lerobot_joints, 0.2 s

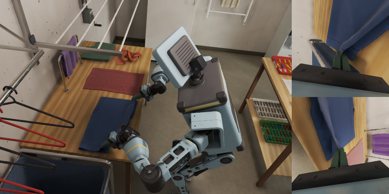R joints 104 51 -101 141 13 -87 7, 472 -189 853, 78 0 -62, 62 -1 78, 2. L joints 102 51 -93 117 22 -67 -7, 591 225 834, 76 1 -64, -64 0 -76, 3. Torso joints 370. Base. Camera 321 992 1994, 5 -73 -69, -99 -12 6
{"right_j1.pos": 103.8, "right_j2.pos": 51.2, "right_j3.pos": -101.3, "right_j4.pos": 140.6, "right_j5.pos": 13.5, "right_j6.pos": -87.3, "right_j7.pos": 7.2, "right_grip.pos": 2, "left_j1.pos": 101.8, "left_j2.pos": 51.0, "left_j3.pos": -92.8, "left_j4.pos": 117.1, "left_j5.pos": 21.8, "left_j6.pos": -67.4, "left_j7.pos": -7.2, "left_grip.pos": 3, "t1.pos": 370.1, "forward.pos": 0.0, "left.pos": 0.0, "turn_left.pos": 0.0}

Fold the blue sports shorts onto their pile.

{"right_j1.pos": 101.4, "right_j2.pos": 51.1, "right_j3.pos": -102.3, "right_j4.pos": 139.7, "right_j5.pos": 11.7, "right_j6.pos": -86.4, "right_j7.pos": 7.8, "right_grip.pos": 1, "left_j1.pos": 101.3, "left_j2.pos": 50.8, "left_j3.pos": -93.0, "left_j4.pos": 116.8, "left_j5.pos": 22.5, "left_j6.pos": -67.4, "left_j7.pos": -7.5, "left_grip.pos": 0, "t1.pos": 370.1, "forward.pos": 0.0, "left.pos": 0.0, "turn_left.pos": 0.0}
